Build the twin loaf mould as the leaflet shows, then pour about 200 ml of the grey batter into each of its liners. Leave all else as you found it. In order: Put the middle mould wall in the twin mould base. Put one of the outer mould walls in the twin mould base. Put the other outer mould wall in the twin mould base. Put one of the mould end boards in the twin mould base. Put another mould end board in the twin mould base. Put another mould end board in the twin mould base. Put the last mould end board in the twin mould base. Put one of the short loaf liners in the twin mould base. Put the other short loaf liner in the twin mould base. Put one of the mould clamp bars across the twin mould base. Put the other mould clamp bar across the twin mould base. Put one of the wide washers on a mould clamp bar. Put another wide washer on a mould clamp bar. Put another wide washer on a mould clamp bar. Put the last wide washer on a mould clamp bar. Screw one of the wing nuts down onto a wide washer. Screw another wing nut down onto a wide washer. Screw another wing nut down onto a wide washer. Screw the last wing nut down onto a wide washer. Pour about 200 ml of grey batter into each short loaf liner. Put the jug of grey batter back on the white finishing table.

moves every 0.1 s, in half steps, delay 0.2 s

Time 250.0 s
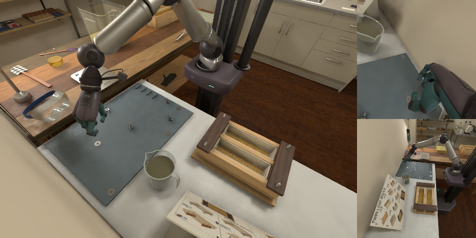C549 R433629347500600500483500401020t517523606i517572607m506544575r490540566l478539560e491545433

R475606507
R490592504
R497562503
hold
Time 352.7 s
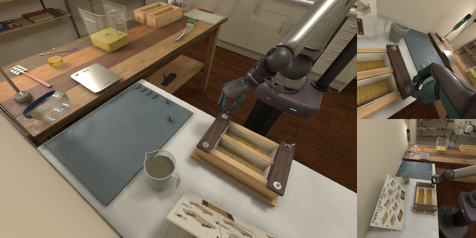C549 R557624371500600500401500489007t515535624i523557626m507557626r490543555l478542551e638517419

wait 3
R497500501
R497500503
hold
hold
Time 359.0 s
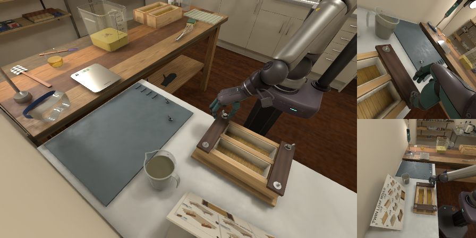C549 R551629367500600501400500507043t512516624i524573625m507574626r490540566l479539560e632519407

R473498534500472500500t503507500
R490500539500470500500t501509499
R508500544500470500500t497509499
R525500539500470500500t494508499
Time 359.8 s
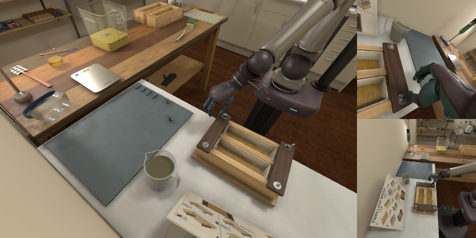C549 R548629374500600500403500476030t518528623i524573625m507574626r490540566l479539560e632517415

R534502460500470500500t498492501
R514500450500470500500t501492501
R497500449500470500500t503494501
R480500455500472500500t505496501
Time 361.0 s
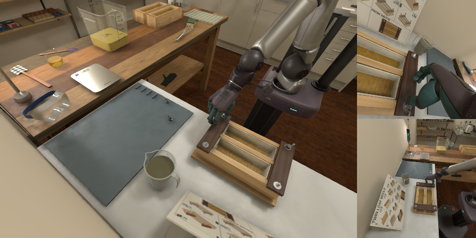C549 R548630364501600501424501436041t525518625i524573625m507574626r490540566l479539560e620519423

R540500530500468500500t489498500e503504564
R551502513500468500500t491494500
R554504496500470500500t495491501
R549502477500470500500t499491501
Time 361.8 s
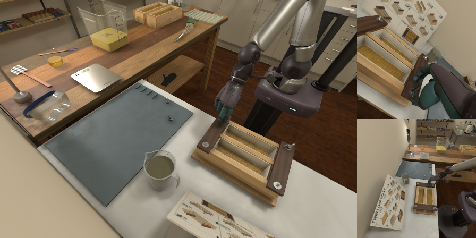C549 R557630367500600500450500413040t508518624i524573625m507574626r490540566l479539560e617521438

R472500469500474500500t507504500
R460500486500480500500t506507500
R455500503t503510499
R458500522t499510499
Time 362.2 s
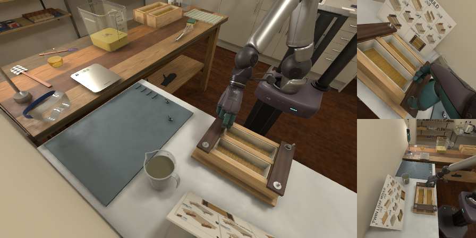C549 R556630361500600500462500407047t515512625i524573625m507574626r490540566l479539560e610524439

R465500537t494510499
R483500547t492507499
R498500551t490503500
R516502546t489498500
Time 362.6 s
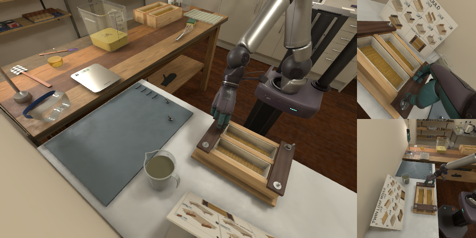C549 R551630363500600500467500406034t523524624i524573625m507574626r490540566l479539560e606526442

R532502537t491493501
R544502518t495491501
R548502500t498490501
R538502481t501492501
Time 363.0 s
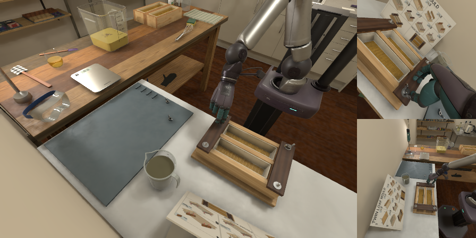C549 R553630369500600500467500406031t511527623i524573625m507574626r490540566l479539560e610525446

R528500470t503494501
R518500473t505496501
Rt507499501
Rt508502501
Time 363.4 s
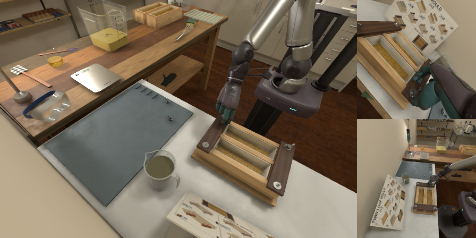C549 R558630367500600500467500406041t508517624i524573625m507574626r490540566l479539560e612524444

Rt507504500
Rt506505500
Rt504506499
Rt503507499
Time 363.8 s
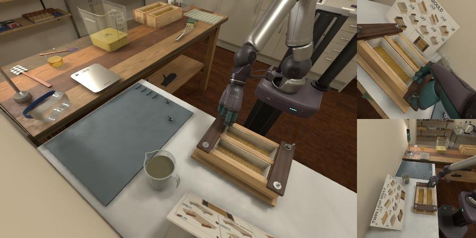C549 R559630365500600500467500406043t515515625i524573625m507574626r490540566l479539560e612524443

R499500502t499502499i500495500m500494499
R497500507t498501500
R497500512t497500500i500495500m500494500
R496500516i500495500m500495500
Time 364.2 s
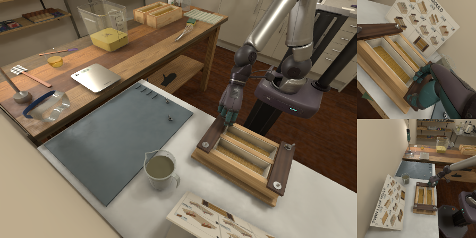C549 R559630365500600500467500406040t518518624i524572625m506572626r490540566l479539560e612524443

R497500518i500495500m500495500
R497500518i500495500m500495500
R497502518i500495500m500495500
R497502518i500495500m500495500
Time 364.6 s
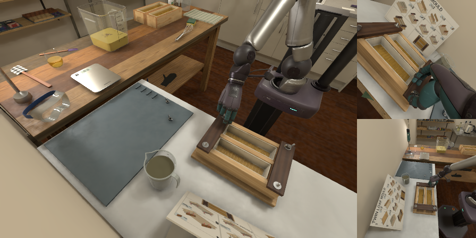C549 R558630367500600500467500406031t515518624i524564625m506564625r490540566l479539560e612524445

R498502516i500495500m500495500
Ri500495500m500495500
R498500506500516500500i500495500m500495500
R499500502500548500500i500494500m500499500
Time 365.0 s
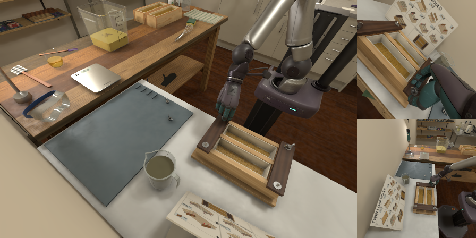C549 R557631370500600500467500406025t515518624i524558626m507558625r490540566l479539560e612525446

R499502502501574498500i500494500
R499502502500576500500t500508499i500499499m499496498r500500499l500500499
R499500502500564500500t501513499i499498498m499493498r500500497l500501498
R498500504499550502500t501517497i499497497m499491496l501500497
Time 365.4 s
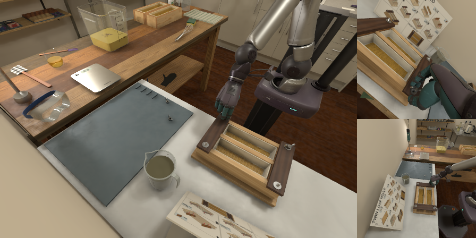C549 R557631370500600500445501416022t515518624i524552626m507558626r490540566l479539560e621520436

R500500504500542500500i499497498r500500497l501501497
R500500504500538500500r500500497
R500500504500538500500t501508498i499497500m499488496r500500497l501500498
R500500504500536500500r500500497l500500498e528496464
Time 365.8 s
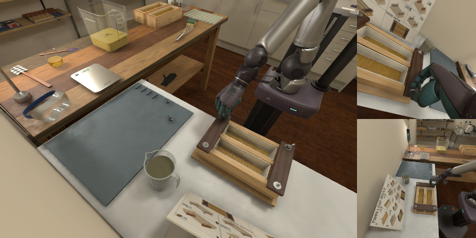C549 R557631370500600500425500434008t515530623i523549623m506558626r490540563l479540556e628518426

R502500505500538500500t501509498i499496499r500500497l500500498
R502502505500540500500t502510497i500496499m499488495l500500498
R502502505500542500500t502511497m499487495r500501498l500501498
R501502507500544500500l500501498
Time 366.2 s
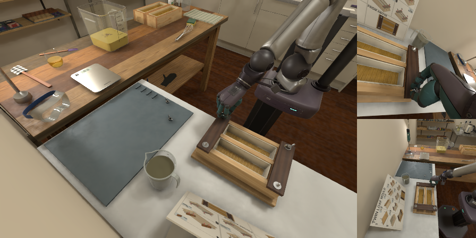C549 R556630369500600500413500450007t515530623i522548624m506557626r490540559l479540554e632517420

R500502506501544498500m500486495r499501498
R500502506501546498500
R500502506501552498500
R500504506500576500500r500502499l500501499e481504473
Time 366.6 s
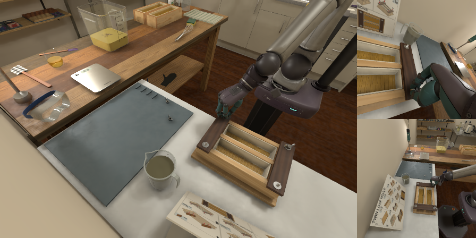C549 R556630369500600500404500470005t515531623i523545623m506557627r490541557l479541552e634517417

R500504506502602501500
R499504508502622501500
R499504508502632501500
R501502509500636500500
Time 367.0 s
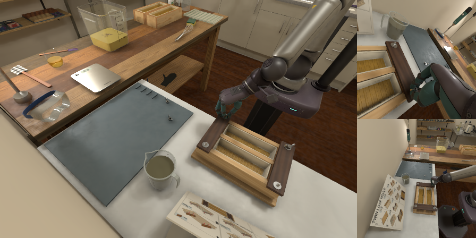C549 R555630370500600500401500511005t515531623i523545623m507557627r490542556l478542551e630518412

R503502508501638498500i500500501m498486493
R505502509501638498500
R506502507501638498500
R507504505501638498500
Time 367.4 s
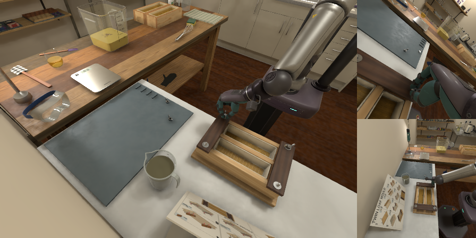C549 R555630371499600500426500567004t516531623i523545623m506555627r490543556l478542551e624521402

R507502505501628498500
R506502502499594497500e452532465
hold
Rt506512497i499498498
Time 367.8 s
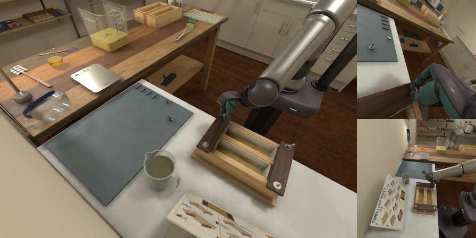C549 R555630372500600501496499600006t513530623i523545624m505556627r490543556l478542551e614528389

hold
hold
Rt508512497i500501500
R505502498500512500500
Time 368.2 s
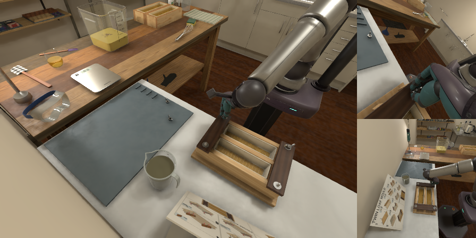C549 R555630372500600500512500599006t511529623i522544622m505556627r490543556l478542551e612529389

R506504500500552500500
R508504501499594502500
R508504501497628501500
R509504499498632499500
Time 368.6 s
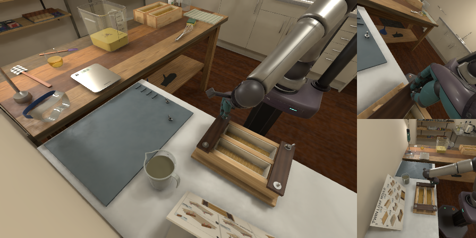C549 R555630372500600501518499598006t512529623i522545623m505556627r490543556l478542551e611530388

R505502498498600499500t511513497i500499500
hold
R505502493498528499500t510515497m499486494
hold
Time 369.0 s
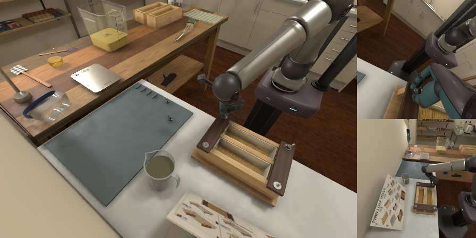C549 R556630373500600501575500566008t505528623i522544623m506558627r490543556l478542551e604534386

hold
hold
R503504493497482501500t512514498m499486494e502496505
R503504493497458501500t512510499i501507502m499493496r500499502l500499501
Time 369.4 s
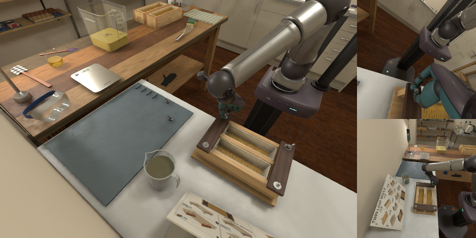C549 R556630373500600501579499561007t503528622i522544623m507558628r490543556l478542551e603535386

R501504492497438501500t511502501i502517503m499504497r500499504l501497504
R502502494498432499500t509497501i502523503m499510498r500498508l500499506
R503502497500448500500t508496501i501517501m499510498l500499504
Rt507496501i500509500m499508499l500500502
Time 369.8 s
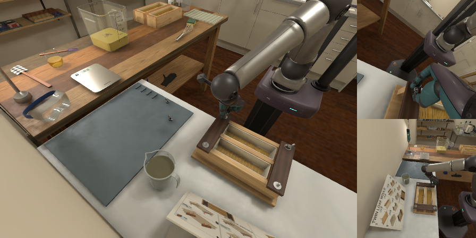C549 R555631372500600500564500577014t509529623i523555625m507561626r490541559l478540553e605533386

Rt503498501i500504500m499503500r500500502l500500502
Rt500499501m500500501r500500502
hold
Rt499500500l501500501
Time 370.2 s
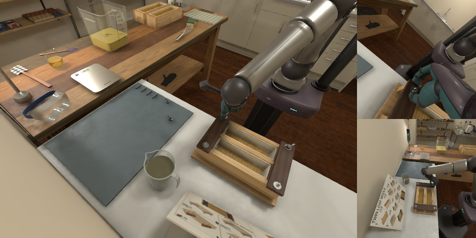C549 R556631372500600500549500587029t516525624i524568625m506570625r490540565l478540557e607532386

Rm500499500
hold
Rl500499501
hold
R499482502
R499452502
R498416506498496499500
R497384512498490499500
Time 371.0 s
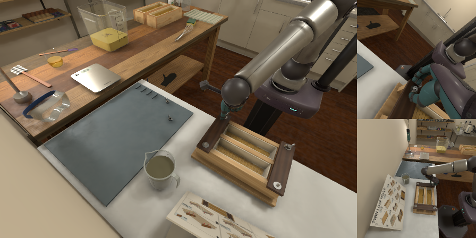C549 R556630372500600500549500587028t515525625i524569626m506568625r490540566l478539559e607532387

R490378528500474500500
R482388549500454500500
R471418568500436500500
R466450581500424500500
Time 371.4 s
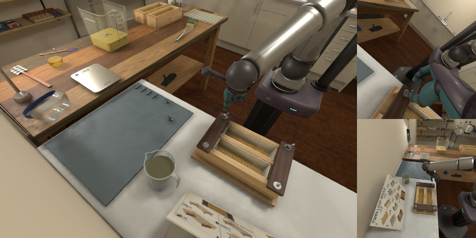C549 R555613374500600500542500591028t515525625i524569626m506568625r490540566l478539559e614526394

R463476584502420501500
R459490583502416501500
R455496577502416501500
R453498571502414501500
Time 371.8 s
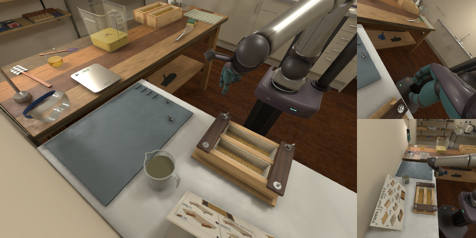C549 R549605386500600499504501600028t515525625i524569626m506568625r490540566l478539559e621521403

R448500567502414501500
R445500564499414502500
R442500560499416502500
R440500555499416502500
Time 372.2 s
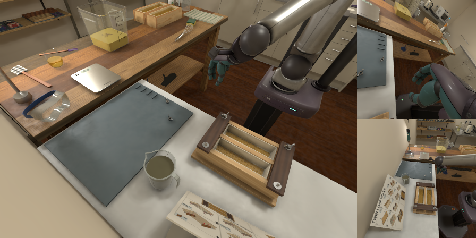C549 R542605397501600500459500591028t515525625i524569626m506568625r490540566l478539559e628518412

R436500549501416503500
R432500543499414502500
R428500537499414502500
R425500534499414502500
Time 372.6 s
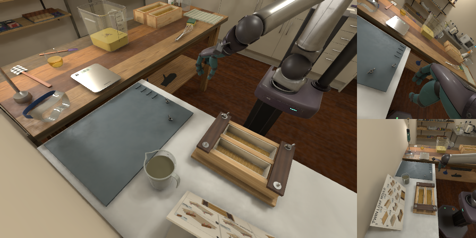C549 R532605405501600500423501564028t515525625i524569626m506568625r490540566l478539559e631517417

R422498530499416502500
R419498527498418504500
R413496522498418504500
R408498518498418504500e415518543
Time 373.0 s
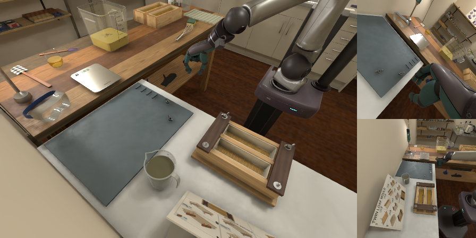C549 R521605410502600500403502523028t515525625i524569626m506568625r490540566l478539559e627518418

R406508513498418504500
R407526511497418503500
R417552507497426503500
R435578505495442502500
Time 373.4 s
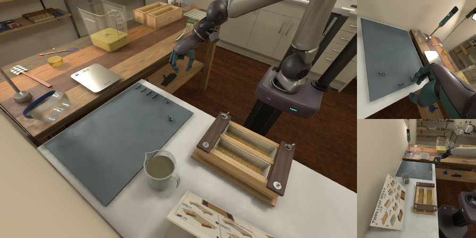C549 R509605412502600501401502485028t515525625i524569626m506568625r490540566l478539559e617520423

R455600503497462503500
R478614502497478503500
R491620501
R500622500
